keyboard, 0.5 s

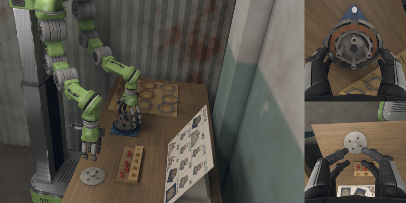R -185 853 972, 0 100 0, 10 0 99, 31, tips 18 -24 147, 18 23 146, -18 23 146, -18 -23 146. L -56 919 1365, -2 100 2, -64 -3 77, 119, tips 18 64 149, 18 -71 147, -18 -71 147, -18 71 147. Base. Camera 975, 4 51 86, 100 -8 0

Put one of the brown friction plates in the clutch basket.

L> f14 x15
